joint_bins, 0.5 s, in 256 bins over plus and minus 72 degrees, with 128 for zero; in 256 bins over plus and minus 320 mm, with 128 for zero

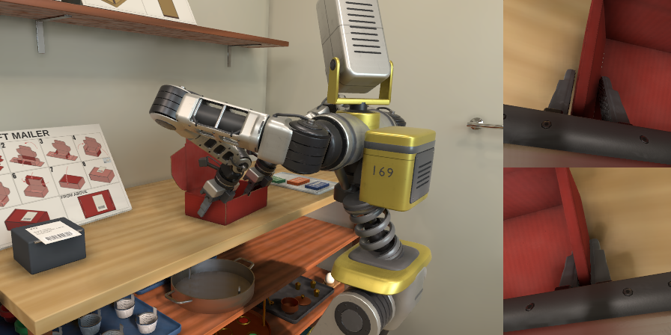R joints 102 36 -123 115 53 -57 89, 482 -127 884, 51 6 -86, 10 -99 0, 9. L joints 105 24 -125 118 -127 67 -67, 456 93 888, 55 5 -83, 9 -100 0, 32. Torso joints 396. Base. Camera -361 889 1274, 62 -76 -21, -77 -63 3

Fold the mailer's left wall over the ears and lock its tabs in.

128 128 128 128 128 128 128 15 128 128 128 128 129 127 127 1 128 128 128 128
